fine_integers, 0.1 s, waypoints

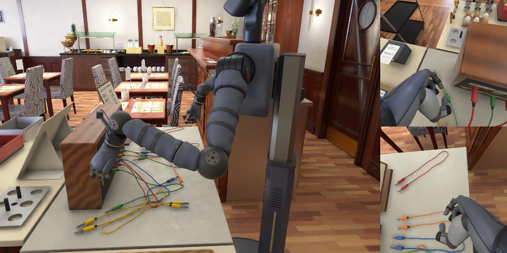R 455 -293 140, 40 64 -65, 9 -74 -67, 11, tips 17 28 106, 17 66 108, 7 43 74, -10 40 66, -21 39 59. L 453 438 168, 16 -55 -82, -44 -79 44, 11, tips 17 -28 106, 17 -65 108, 7 -43 74, -10 -40 66, -22 -39 60. Camera -140 1189 635, 33 -89 -31, -93 -35 1
45537,-29344,14007,-23403,897,-5297,1146,1734,2830,10626,1728,6607,10814,653,4346,7392,-1023,3993,6580,-2117,3929,5913,45254,43825,16796,25239,-5219,3811,1092,1700,-2835,10623,1740,-6543,10787,656,-4311,7432,-1029,-4049,6636,-2167,-3861,5972

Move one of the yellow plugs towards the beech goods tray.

45520,-29374,14013,-23403,896,-5295,1214,1647,2789,10621,1721,6606,10816,653,4353,7409,-1029,3982,6574,-2149,3929,5853,46303,46737,14367,24557,-10019,2799,1110,1671,-2855,10612,1742,-6570,10794,655,-4319,7450,-1040,-4048,6479,-2114,-3871,5941
